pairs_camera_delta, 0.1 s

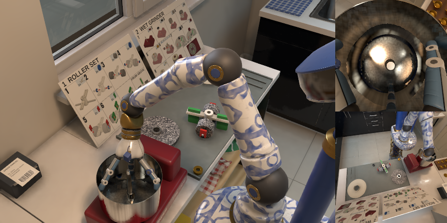R -123 227 1163, -7 98 18, -87 -15 48, 142, tips 0 -103 129, 78 44 145, -85 49 140. Base. Camera 1961, 1 -74 -67

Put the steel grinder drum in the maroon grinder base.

position x=+1 y=+0 z=+0 rotation rx=+0.4 ry=-0.2 rz=+0.3 thumb thumb_x=+0 thumb_y=-11 thumb_z=-6 index index_x=+2 index_y=+4 index_z=-8 middle middle_x=+5 middle_y=-2 middle_z=-2 | base forward=+0 left=+0 turn_left=+0.0
